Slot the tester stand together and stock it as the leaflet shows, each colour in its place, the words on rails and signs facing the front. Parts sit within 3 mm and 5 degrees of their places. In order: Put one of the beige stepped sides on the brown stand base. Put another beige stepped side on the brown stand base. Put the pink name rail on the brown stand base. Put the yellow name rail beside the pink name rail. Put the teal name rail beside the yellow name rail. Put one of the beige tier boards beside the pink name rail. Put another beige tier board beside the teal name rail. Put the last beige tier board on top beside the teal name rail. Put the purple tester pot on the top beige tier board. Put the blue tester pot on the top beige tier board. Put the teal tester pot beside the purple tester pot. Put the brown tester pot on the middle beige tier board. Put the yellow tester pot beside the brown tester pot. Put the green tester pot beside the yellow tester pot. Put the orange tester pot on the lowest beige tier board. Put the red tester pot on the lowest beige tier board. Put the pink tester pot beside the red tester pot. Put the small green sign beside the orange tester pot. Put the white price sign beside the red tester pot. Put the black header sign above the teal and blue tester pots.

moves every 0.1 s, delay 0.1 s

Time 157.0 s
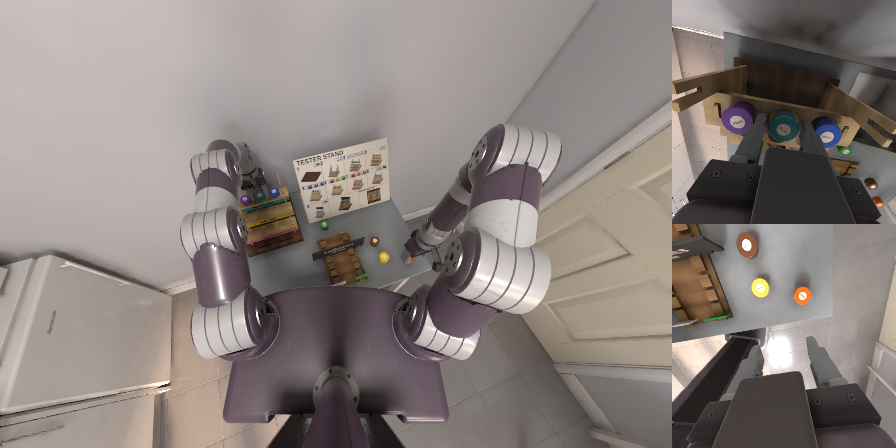C561 R573685321500600500594500535062e569559308 L426688391501600501594499535049e439593334 E500560

L506482498
L513485496500499500500
L521491493499497500500
L532496490499496500513
L543500487500495500500
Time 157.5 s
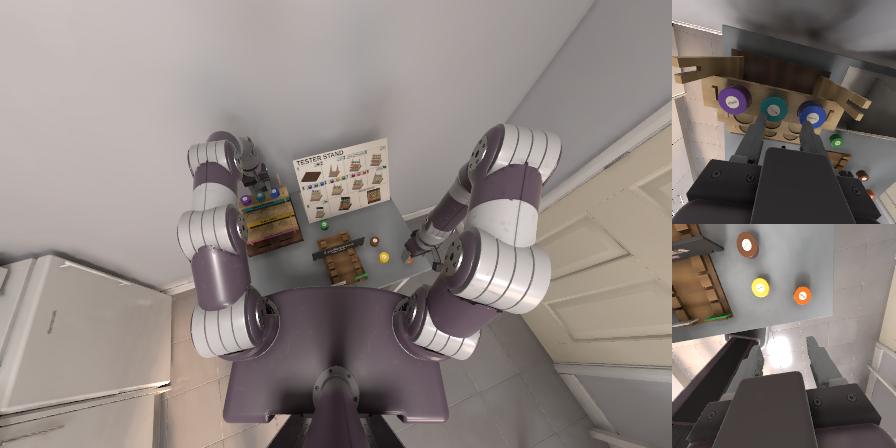C561 R573685321500600500594500535062e569559309 L434683389500600500593500538054e444585333 E500560

L550503486500494500500
L552505485500494500500
L553507484500494500500
R500499499 L553508484500494500500
L552509485500494500500
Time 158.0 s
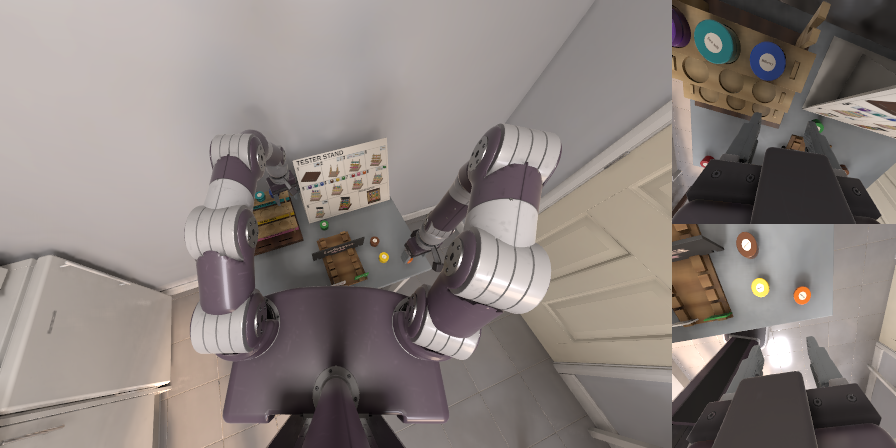C561 R573685321500600500594500535062e569559309 L461686382499600500588500548062e460580331 E500560

L553509485500494499500
L553509485500493499500
L552509485500493499500
L552509485500494499500
L553509485500494500500
